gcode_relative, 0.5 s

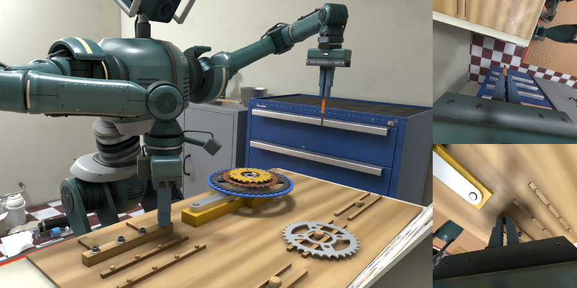R 407 -249 39, 1 0 -100, 83 -56 1, 8. L 408 346 233, 0 0 -100, -100 -3 0, 4. Base. Camera 875 -647 321, -64 73 -23, 75 67 4

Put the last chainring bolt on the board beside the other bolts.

T1 G91 G1 X-0.1 Y0.0 Z2.3 A0.0 B0.0 C0.0 S19.2
T2 G91 G1 X0.0 Y0.0 Z0.0 A0.0 B0.0 C0.0 S0.3
